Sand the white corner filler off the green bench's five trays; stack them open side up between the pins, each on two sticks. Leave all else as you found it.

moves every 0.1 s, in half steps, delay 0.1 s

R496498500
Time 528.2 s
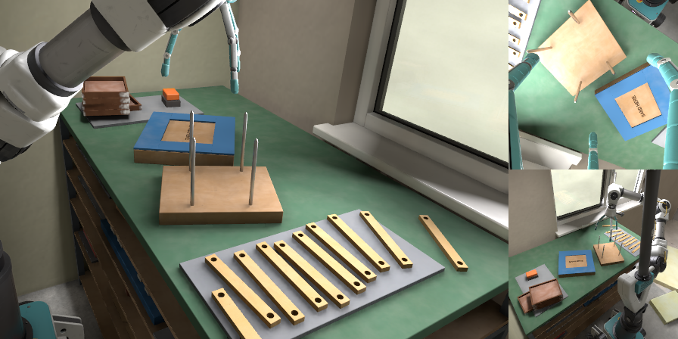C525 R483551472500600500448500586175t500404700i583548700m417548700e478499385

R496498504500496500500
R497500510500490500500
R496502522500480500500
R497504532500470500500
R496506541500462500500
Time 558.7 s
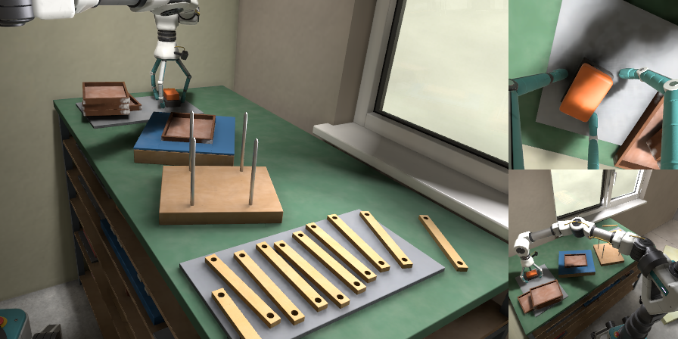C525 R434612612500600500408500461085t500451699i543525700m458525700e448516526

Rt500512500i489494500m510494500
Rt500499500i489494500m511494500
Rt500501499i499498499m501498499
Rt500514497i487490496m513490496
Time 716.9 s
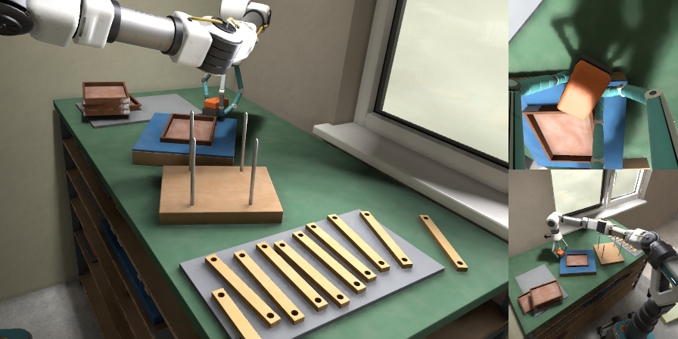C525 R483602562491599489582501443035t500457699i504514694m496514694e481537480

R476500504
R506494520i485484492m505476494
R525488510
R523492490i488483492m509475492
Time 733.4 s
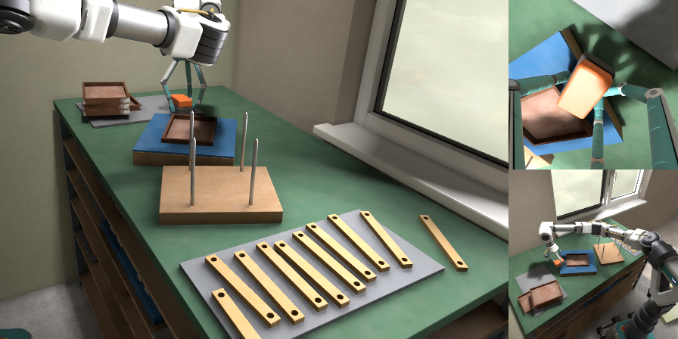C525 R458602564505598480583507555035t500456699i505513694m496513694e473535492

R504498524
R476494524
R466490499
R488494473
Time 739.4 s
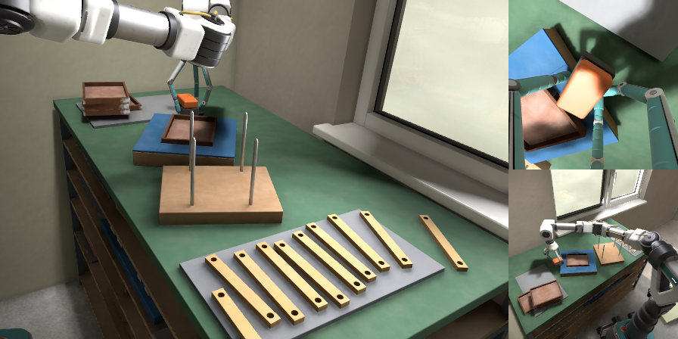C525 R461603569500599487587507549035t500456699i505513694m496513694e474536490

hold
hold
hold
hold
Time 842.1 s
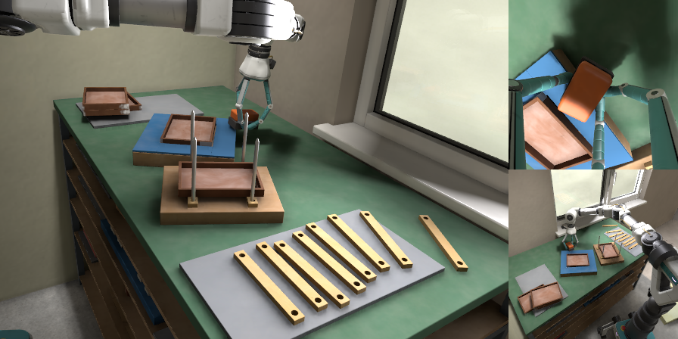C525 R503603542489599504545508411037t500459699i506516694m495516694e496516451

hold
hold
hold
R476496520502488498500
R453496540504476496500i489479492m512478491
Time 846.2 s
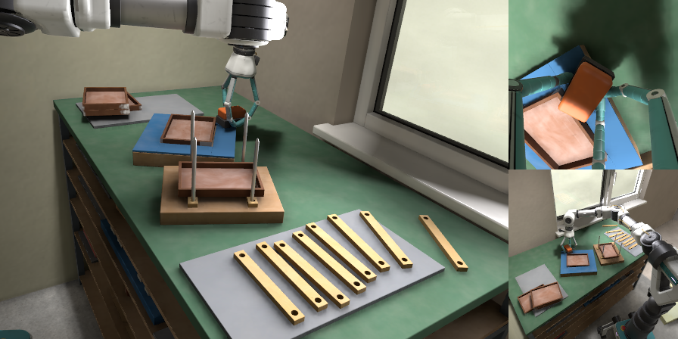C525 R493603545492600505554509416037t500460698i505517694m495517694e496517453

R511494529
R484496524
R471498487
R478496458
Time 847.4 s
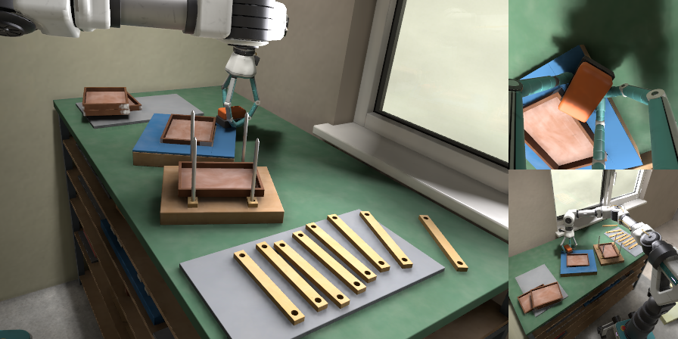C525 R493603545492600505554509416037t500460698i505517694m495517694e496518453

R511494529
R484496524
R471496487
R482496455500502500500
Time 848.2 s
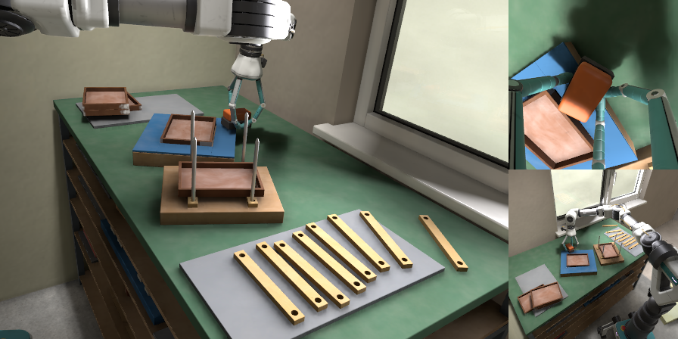C525 R499603542490599504548508413037t500460698i505516694m495517694e496516451

hold
hold
hold
hold
hold
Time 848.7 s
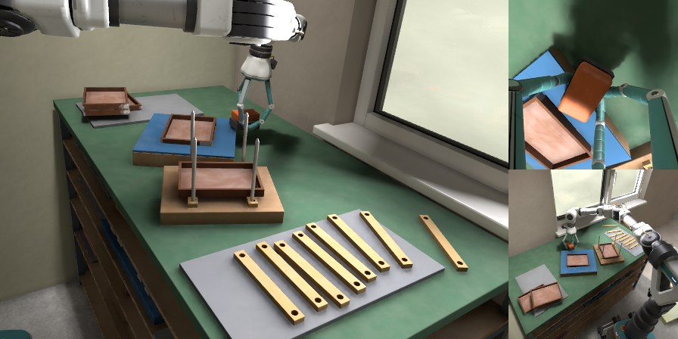C525 R503603542489599504545508411037t500460698i505516694m495517694e496516451

R478496522502490500500
R458496544502480502500
R438496550502480502500
R435496532500486500500
R451498488
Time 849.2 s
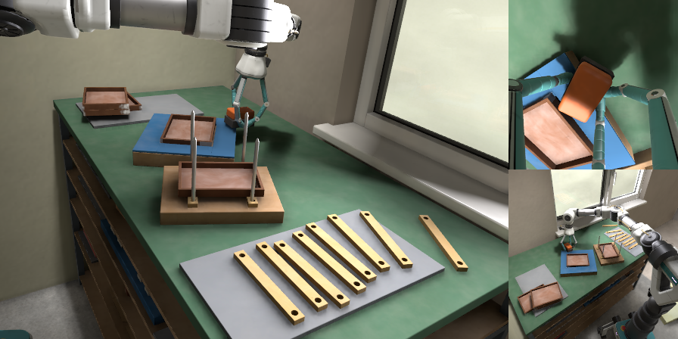C525 R498603547488599503552509415037t500460698i505516694m495517694e495519456

R472498458
R508498473
R527494508
R511494529
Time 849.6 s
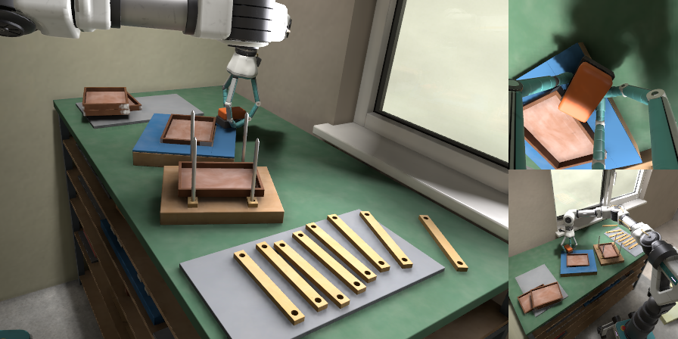C525 R493603545489599503554509416037t500460698i505516694m495517694e496518453

R484496524
R469498487
R478498458
R508496473
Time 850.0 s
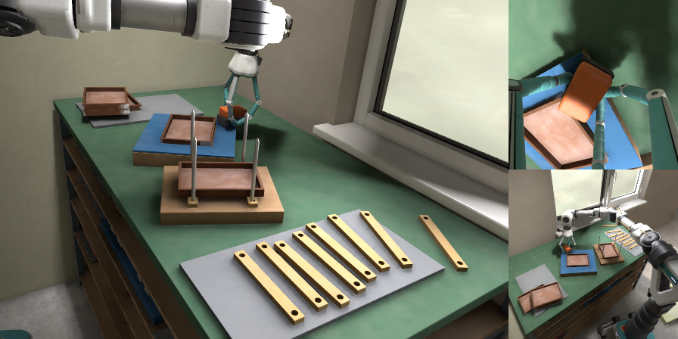C525 R493603548489599503554508416037t500460698i505517694m495517694e495520457

R525494506
R511492529
R484494524
R469498487
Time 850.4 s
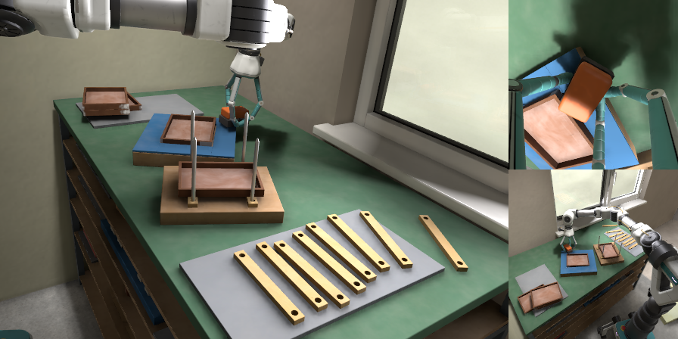C525 R495603548489599503554509416037t500460698i505516694m495517694e495519456

R478500458
R508498473
R527496508
R511492529
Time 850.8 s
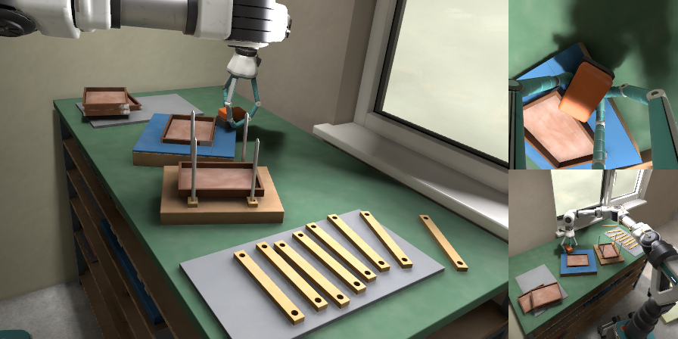C525 R493603545489599503554509416037t500460698i505516694m495517694e496518453

R482494524
R469498487
R478498458
R508498473
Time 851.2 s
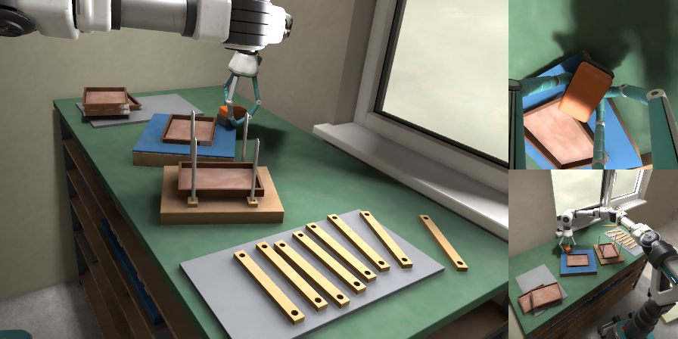C525 R493603549489599503554509416037t500460698i505517694m495517694e495520457

R527494506
R511494529
R484494524
R469498487
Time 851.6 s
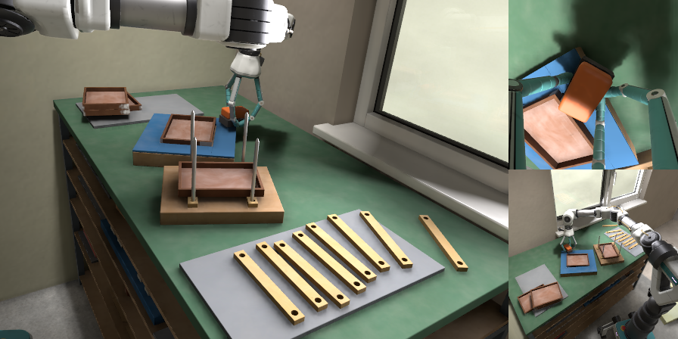C525 R495603548489599503554509416037t500460698i505516694m495517694e495519456

R480498454500502500500
R527498447500512500500
R565496460500520500500
R571492482500520498500
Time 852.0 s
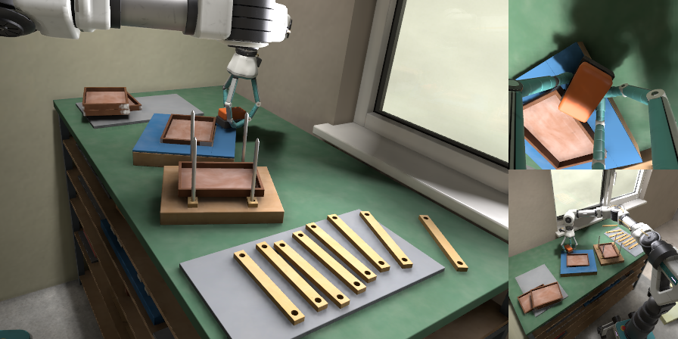C525 R494603544489599503552508415037t500460698i505516694m495517694e496518453

R545494492
hold
hold
hold
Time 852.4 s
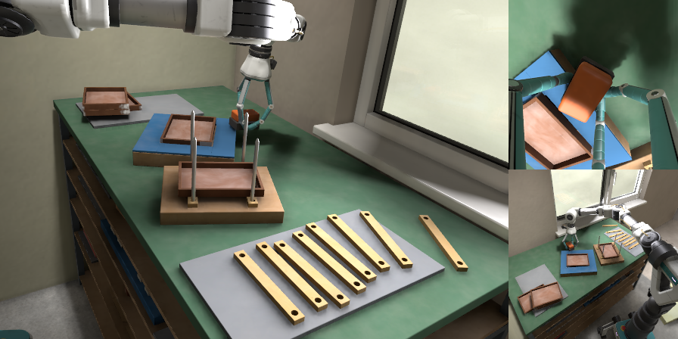C525 R503603542489599504545508411037t500460698i505516694m495517694e496517451

hold
R488486503500496500500
R475474512500490498500
R454466526500480498500
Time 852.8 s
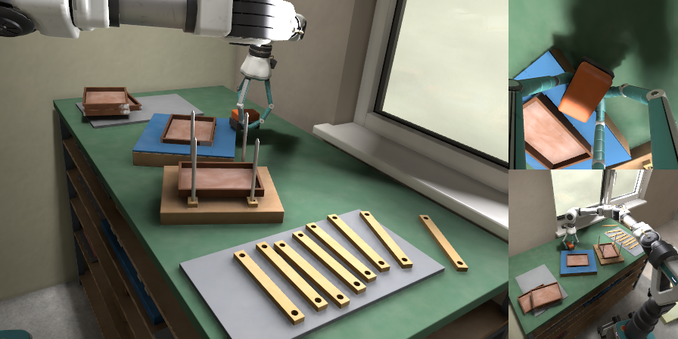C525 R502602542490599503546508411037t500460698i505516694m495517694e496517451

R437466536500470496500
R422474549498464496500
R415482556498460496500e474526573
R409488560498458496500
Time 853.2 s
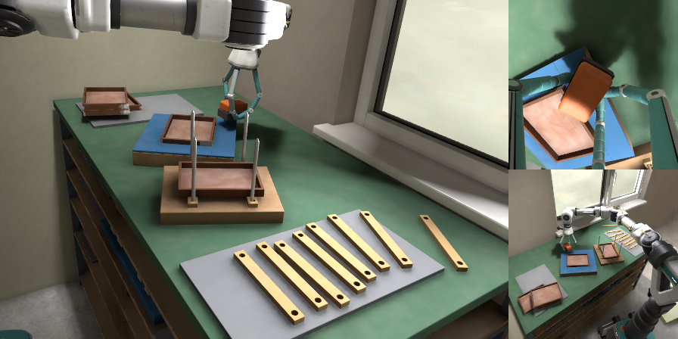C525 R492597549491600501560506420037t500460698i505516694m495517694e495519456

R409492560500456496500
R409496558500456496500
R409500554500456496500
R413508542500460496500
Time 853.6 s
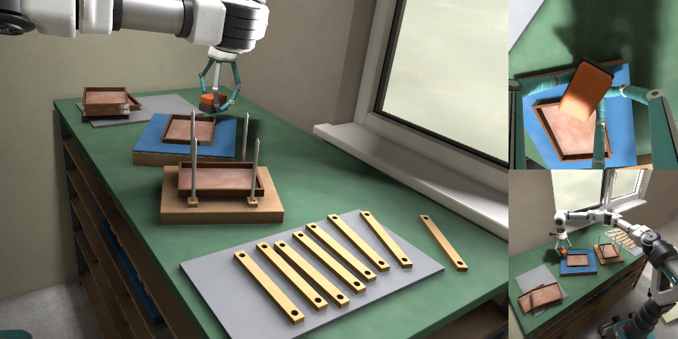C525 R478597559493600498578504437037t500460698i505516694m495517694e490523469

R422516527500464496500
R441522509500472496500
R456522498500478498500
R475516492
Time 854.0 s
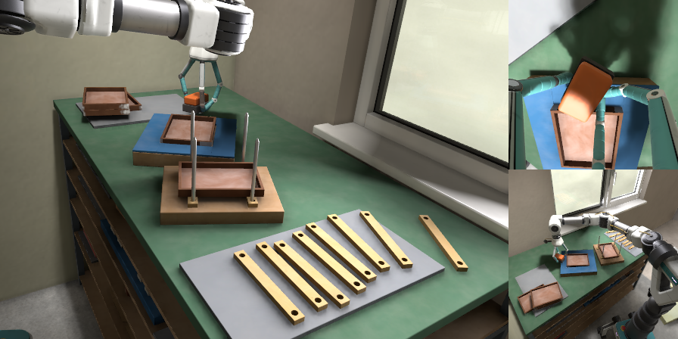C525 R466600563496600497589502454037t500460698i505516694m495517694e485526477

hold
hold
R498498496
hold
hold
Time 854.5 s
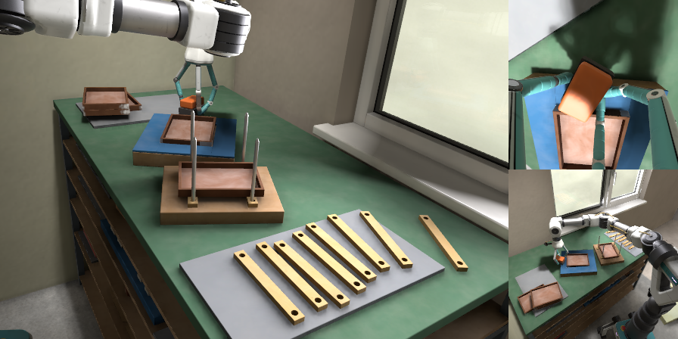C525 R464602563496600496590502457037t500460698i505516694m495517694e485527477

hold
R532496501498508500500
R567496506498516500500
R595496510496522502500
R599496507498522502500
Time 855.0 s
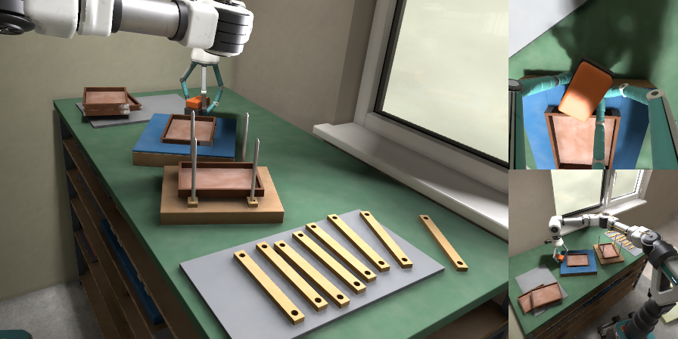C525 R470602563496600495588502453037t500460698i505516694m495517694e485527477

R577494487498516500500
R543494468
R495498462
R462500475
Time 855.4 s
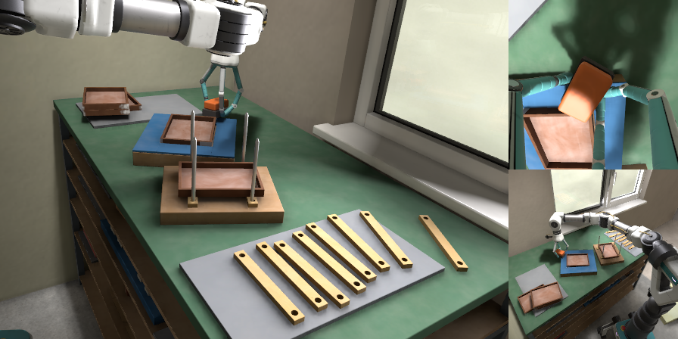C525 R482602562495600495584502445037t500460698i505516694m495517694e486526476

R474500504
R506496524i484481491m505480494
R527492512
R521492486i486480492m507478493
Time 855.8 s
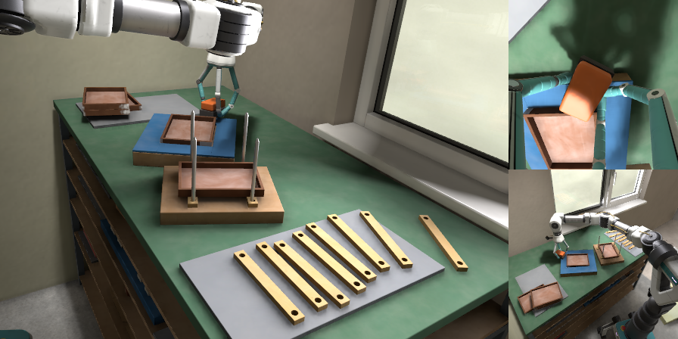C525 R480602563495600495584501445037t500460698i505516694m497517693e486526476

R489498471
R462500475i489480493m510478493
R474500504
R502496524i483481491m503478496
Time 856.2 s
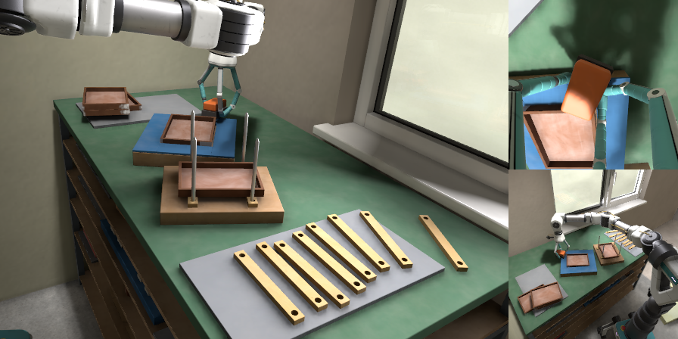C525 R480602560495600495584501445037t500460698i508516694m500517692e487526474

R525492512
R521492488
R489498471i487481491m507477493
R464500477
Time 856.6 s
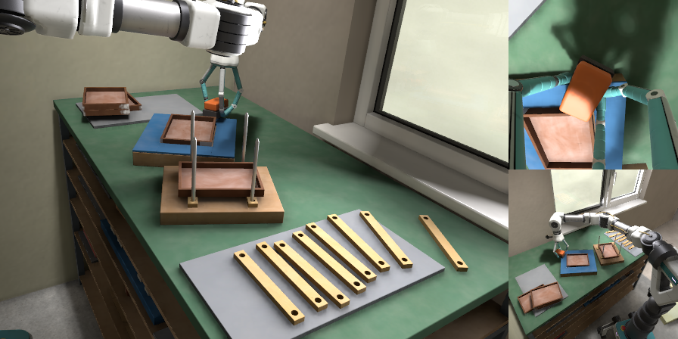C525 R482602561495600494584501445037t500460698i505516694m497517694e486526476

R474498506
R502494526i482481490m501477496
R525492512
R523492486i486481492m506476495
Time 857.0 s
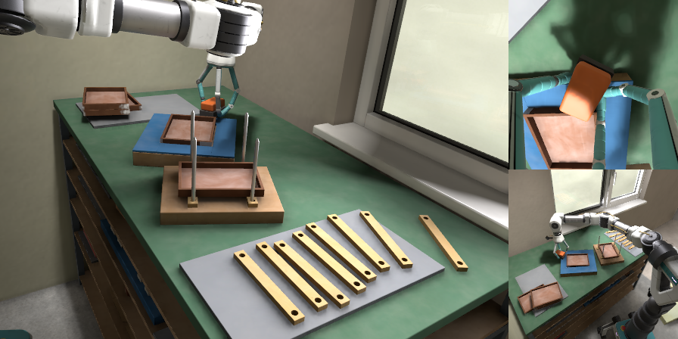C525 R480602563495600494584501445037t500460698i505516694m496517693e486527476

R491498471i489481492m508476493
R464500477
R472498506
R502496526i483481491m502476495
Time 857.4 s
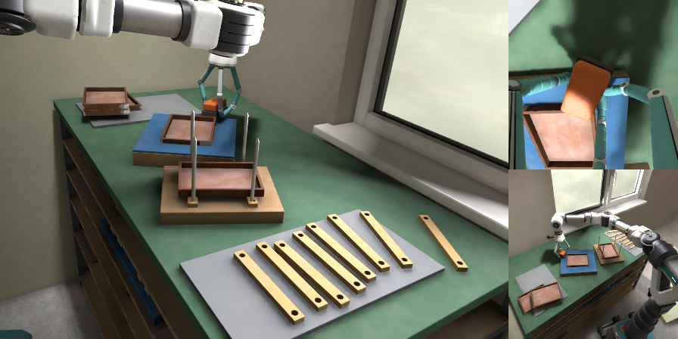C525 R480602560495600495584501445037t500460698i507516694m499517693e487526474

R525492512
R521494486i487482492m506476494
R489496471i490482493m509476494
R462498477
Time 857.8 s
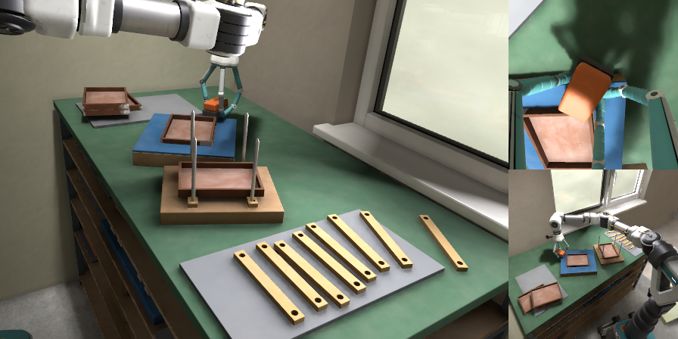C525 R482602561495600494584501445037t500460698i504516693m495517693e486527476

R474498506
R506496526i487482492m505476494
R527492512
R523494486
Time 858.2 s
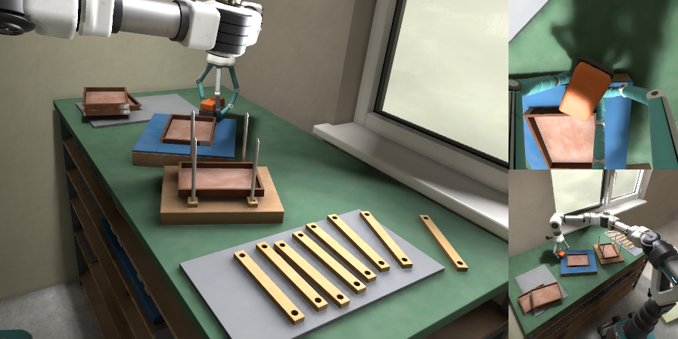C525 R480602563495600495584501445037t500460698i504516693m496516694e486527476

R489498471i489481493m508475493
R462500477
R473500508
R504496526i487482492m505475494
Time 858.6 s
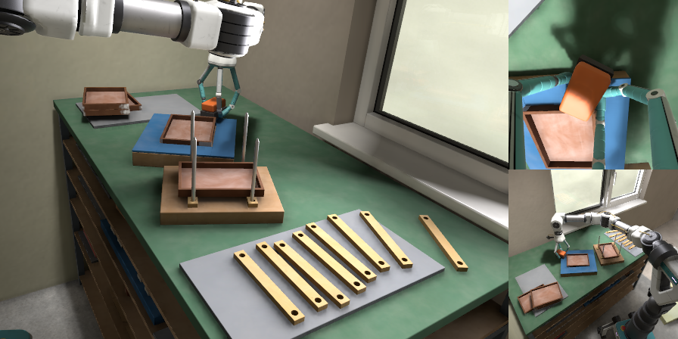C525 R479602560495600495584501445036t500459698i505516694m496516694e487526474

R527492514
R523494486
R489498471i489481493m508475493
R464498475
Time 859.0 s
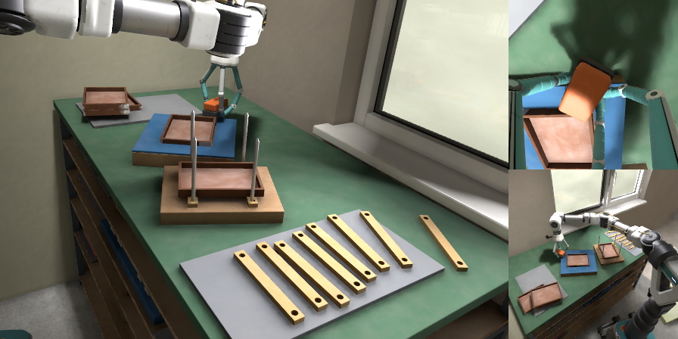C525 R482602561495600494584501445037t500460698i504516694m495516694e486527476

R474498506e491502517
R506496526e481502534
R527492514
R523492486
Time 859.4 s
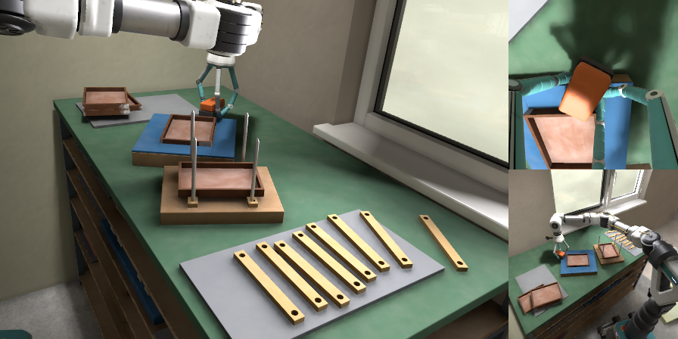C525 R480602563495600495584501445036t500459698i504516694m495516694e486526476

R489496471
R462500477
R474498506
R506496526m506474493
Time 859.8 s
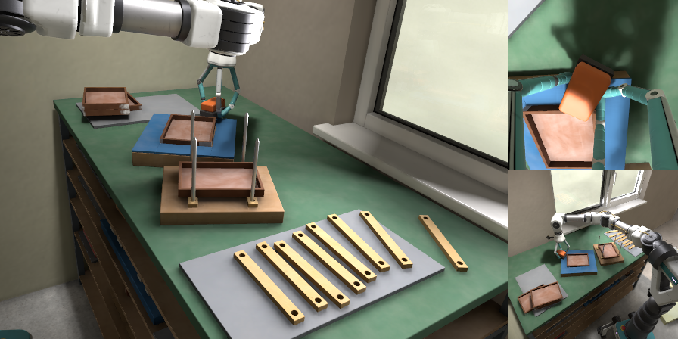C525 R479602560495600495584502445036t500459698i504516694m496516694e487526474

R529492513
R523494486
R489498471
R462500477
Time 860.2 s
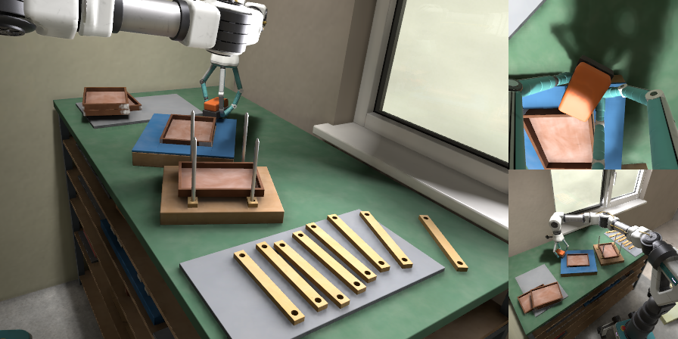C525 R482602561495600494584501445036t500459698i504516694m495516694e486526476

R474498506
R506496526
R527492514
R523492486
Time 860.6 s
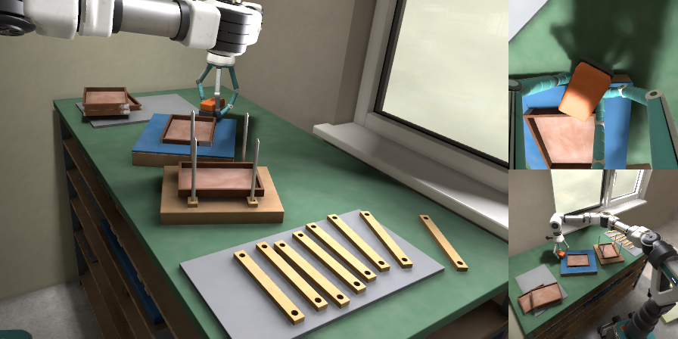C525 R480602563495600495584501445036t500459698i504516694m495516694e486526476

R489496471
R460498478
R455500508
R466498529
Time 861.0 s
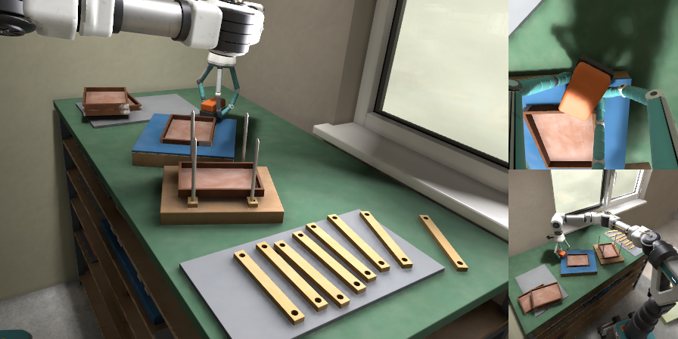C525 R479602560495600495584502445036t500459698i504516694m495516694e487526474

R462494529502492500500
R447494513502484500500
R431496496504478500500
R428494486504478498500
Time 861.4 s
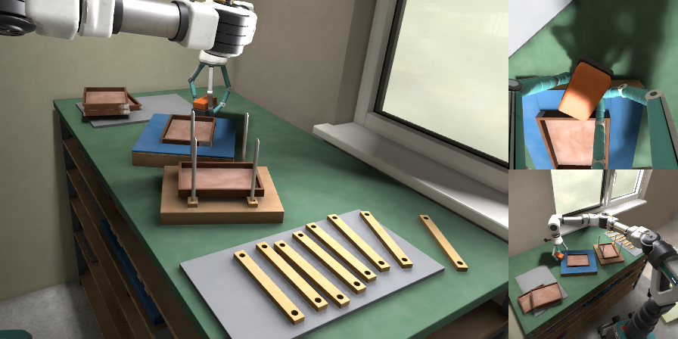C525 R472602564495600495586502450036t500459698i504516694m495516694e484527478

R447496489504484500500
hold
hold
R496496496
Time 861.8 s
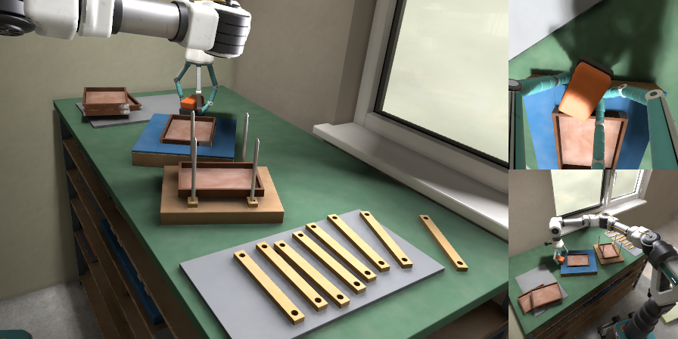C525 R464602563496600497590502457036t500459698i504516694m495516694e485527477

hold
Rt500536491i490480492m507473493
R518496498496506500500
R550496502492514503500
R583494505487522507500
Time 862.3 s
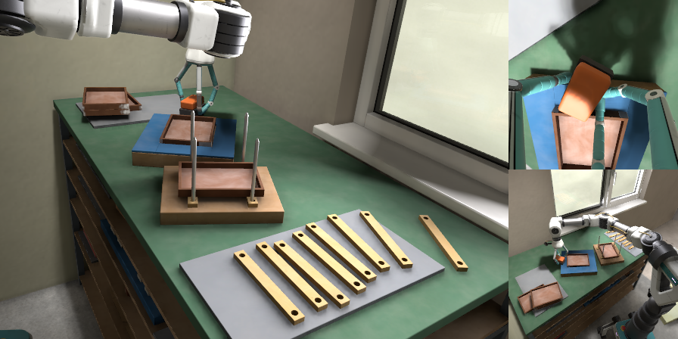C525 R466602563496600496590502456036t500459698i504516694m495516694e485528477

R599494505485528507500
R590494494487524507500
R562494474492516503500
R519498464
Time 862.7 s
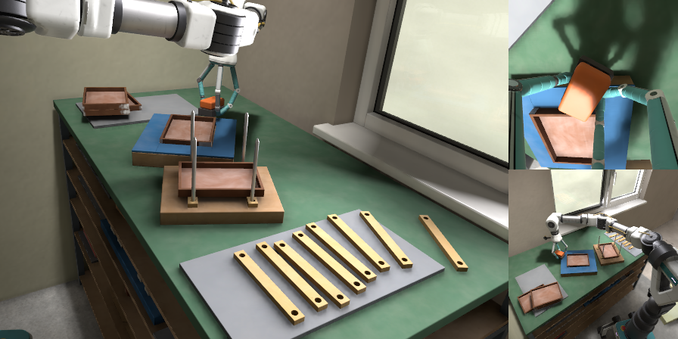C525 R480602563490599488583502444036t500459698i504516694m495516694e482528481

R473502466
R463502491
R489498517i487482492m502474495
R518492516
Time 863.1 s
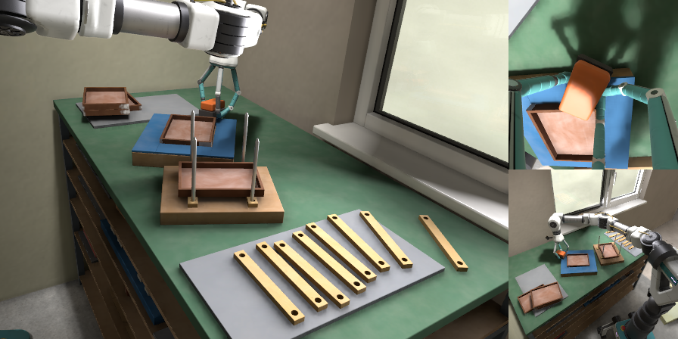C525 R479603560490599488582501442036t500458698i506515694m497515694e485527478

R528490497i489481492m504473493
R506494477
R469502473i491481493m507473492
R465502493
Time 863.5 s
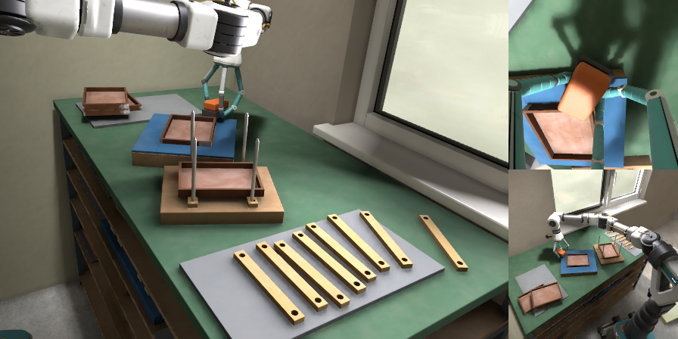C525 R482602560490599488582501442036t500458698i504515693m495515694e484527479

R489498515m503474494
R518492516
R528490497
R506494479m507473493
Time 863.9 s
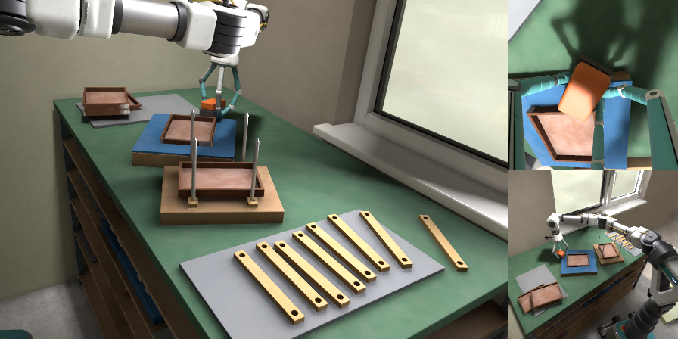C525 R481602562490599488582501442036t500458698i503515693m494515694e483528480

R471500472
R465502491
R491498515i489483493m503474494
R518492518
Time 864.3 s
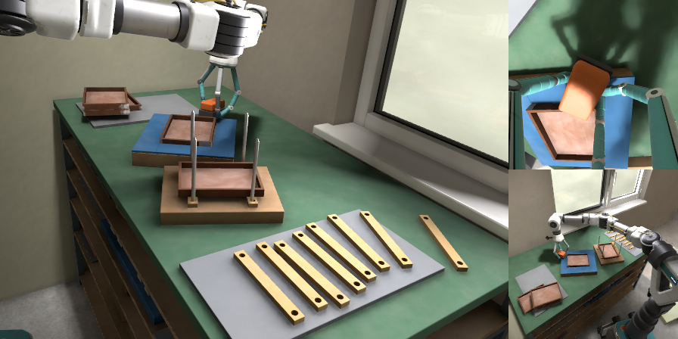C525 R479602560490599488582501443036t500458699i506514694m497515694e485527478

R528490499
R506496479i492482494m507473493
R471502472
R465502491
